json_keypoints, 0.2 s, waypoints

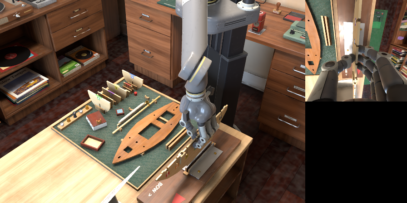R 409 527 987, -7 8 -99, -38 92 10, 0, tips 0 -13 176, 30 10 178, 0 10 178, -30 11 178. Base. Camera 888 1158 1806, -34 -69 -64, -89 46 -2
{"arm": {"points": [417.3, 517.9, 1106.6, 413.0, 517.6, 986.3, 405.3, 536.2, 988.2], "thumb": [0.0, -13.1, 175.6], "index": [30.3, 10.4, 177.9], "middle": [0.0, 10.5, 178.0], "ring": [-30.3, 10.5, 178.0]}, "base": [0.0, 0.0, 0.000]}

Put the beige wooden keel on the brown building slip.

{"arm": {"points": [416.6, 517.6, 1104.8, 412.5, 518.2, 984.4, 404.9, 536.5, 986.4], "thumb": [0.0, -2.2, 171.1], "index": [30.3, 4.7, 175.9], "middle": [0.0, 4.7, 175.9], "ring": [-30.3, 4.7, 176.0]}}
